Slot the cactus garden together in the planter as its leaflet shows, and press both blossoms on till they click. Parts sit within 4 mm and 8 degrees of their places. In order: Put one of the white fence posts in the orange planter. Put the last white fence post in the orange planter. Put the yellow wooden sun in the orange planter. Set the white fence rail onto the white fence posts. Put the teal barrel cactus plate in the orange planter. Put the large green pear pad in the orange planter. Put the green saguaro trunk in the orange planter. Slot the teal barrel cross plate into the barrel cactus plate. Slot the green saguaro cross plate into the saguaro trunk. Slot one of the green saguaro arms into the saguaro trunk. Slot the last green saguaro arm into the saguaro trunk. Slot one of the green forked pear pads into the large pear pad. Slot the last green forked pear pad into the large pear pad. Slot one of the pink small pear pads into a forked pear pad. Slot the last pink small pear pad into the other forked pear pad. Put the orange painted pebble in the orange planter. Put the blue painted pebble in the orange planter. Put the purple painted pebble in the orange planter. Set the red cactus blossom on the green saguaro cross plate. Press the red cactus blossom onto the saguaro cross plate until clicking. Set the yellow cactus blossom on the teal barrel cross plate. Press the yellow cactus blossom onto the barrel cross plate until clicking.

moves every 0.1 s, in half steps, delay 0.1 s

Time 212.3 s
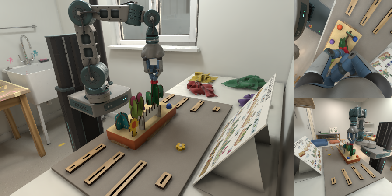C523 R503563462500600500564500423000t500492658i477500596m500507656r517500625e432489459

Rm500498498
R500500500m500498499
R500494500
R500490500
hold
hold
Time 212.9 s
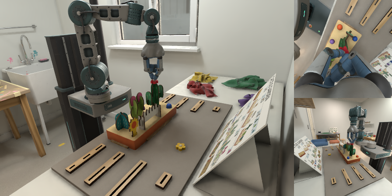C523 R503562462500600500564500423000t500492657i477500596m500508656r517500625e432489459

hold
Rt500492499m500506500
hold
Rt500492499
Rt500491500m500506500
Rt500489501m500506500
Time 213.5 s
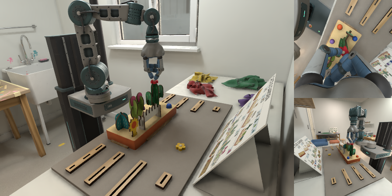C523 R503562462499600500564500423011t500483656i477500596m500513656r517500625e432489459

Rt500488501
Rt500489501m500506499
Rm500507500
Rm500507500
Rm500509501
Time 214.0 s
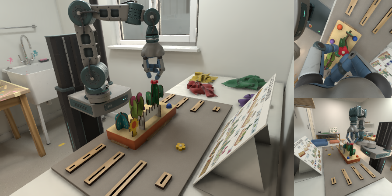C523 R503562462499600500563500423035t500468657i477500596m500522655r517500625e432489459

Rm500509502
hold
R500498500
R501488496
R503480487m500501500
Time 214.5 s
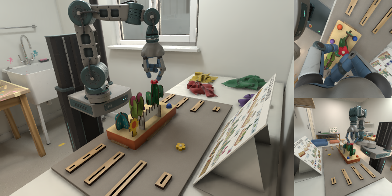C523 R503562462499600500564500423045t500467657i477500596m500531657r517500625e432489459

R510486465500498500500m500501500
R519496438500496500500
R526508416500494500500
R530516405500492500500
R531524401500490498500
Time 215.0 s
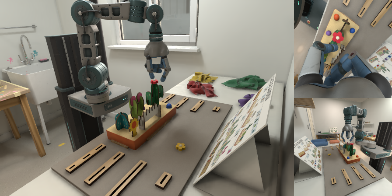C523 R508560447499600500566501425046t500467657i477500596m500532657r517500625e436489458

R531528401500488498500
R529532403498488498500
R530538405498488498500
R530544407498488498500
R528550407498488498500
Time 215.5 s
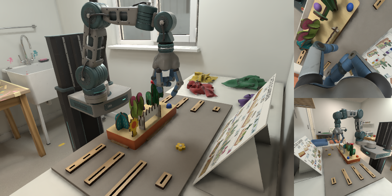C523 R515569421500600501574501432046t500467657i477500596m500532657r517500625e449492451

R527556414498490498500
R524564419500490498500
R524572425500488498500
R522580433498488498500
R519588448498490498500
